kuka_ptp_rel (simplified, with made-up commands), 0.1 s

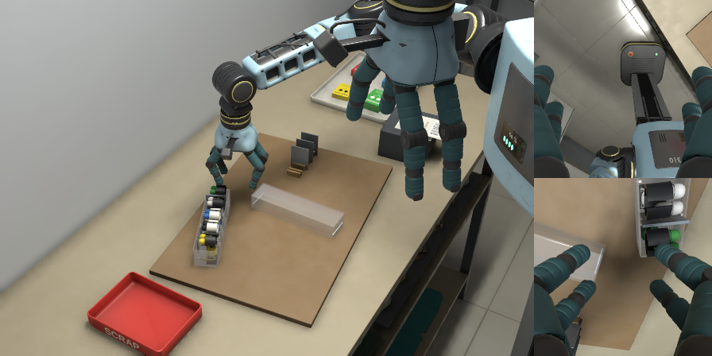R joints 31 72 -43 88 75 -79 40, 438 -467 101, -1 0 -100, 87 -49 0, 53, tips 19 -35 131, 19 35 131, -19 34 131, -19 -34 131. L joints 156 10 -147 47 -23 115 -72, 462 196 634, 0 0 -100, 0 -100 0, 112, tips 19 66 131, 19 -66 131, -19 -66 131, -19 66 131. Torso joints 777. Base. Camera 766 705 1040, -25 -75 -61, -95 32 0

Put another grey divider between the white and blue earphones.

R: PTP_REL {A1 -3.44, A2 5.91, A3 -1.29, A4 2.72, A5 4.02, A6 5.31, A7 0.46}
R: GRIP(54.3)
L: PTP_REL {A1 -0.06, A2 0.00, A3 -0.01, A4 -0.07, A5 -0.02, A6 0.01, A7 -0.05}
